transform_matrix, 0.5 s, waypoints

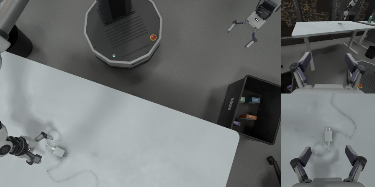R 594 -607 84, 32 26 -91, 62 -78 0, 96. L 520 365 82, 34 -92 -19, -94 -35 1, 96. Camera 663 -208 1108, -11 7 -99, 44 90 1
right matrix: 0.711 0.625 0.323 0.594 0.567 -0.781 0.263 -0.607 0.416 -0.004 -0.909 0.084; gripper: 0.096
left matrix: 0.077 -0.938 0.339 0.520 -0.171 -0.347 -0.922 0.365 0.982 0.013 -0.187 0.082; gripper: 0.096

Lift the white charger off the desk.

right matrix: 0.710 0.625 0.324 0.593 0.568 -0.780 0.262 -0.607 0.417 -0.002 -0.909 0.079
left matrix: 0.076 -0.938 0.339 0.519 -0.171 -0.347 -0.922 0.366 0.982 0.012 -0.187 0.077
